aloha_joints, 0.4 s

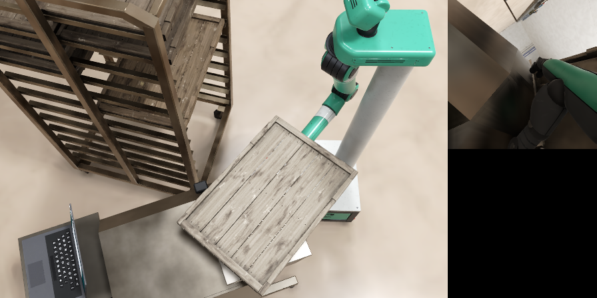R joints -51 -30 109 -45 40 -61, 285 380 993, 69 59 41, -63 78 -6, 119, tips 23 -45 129, 30 160 130, 6 160 132. Camera 434 1003 2758, 5 -43 -90, -100 -4 -4
[-0.887, -0.520, 1.894, -0.791, 0.698, -1.065, 1.00, 0.023, -0.045, 0.129, 0.030, 0.160, 0.130, 0.006, 0.160, 0.132]

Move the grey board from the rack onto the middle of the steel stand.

[-0.876, -0.594, 1.929, -0.776, 0.717, -1.082, 1.00, 0.022, -0.044, 0.131, 0.030, 0.159, 0.131, 0.006, 0.160, 0.132]
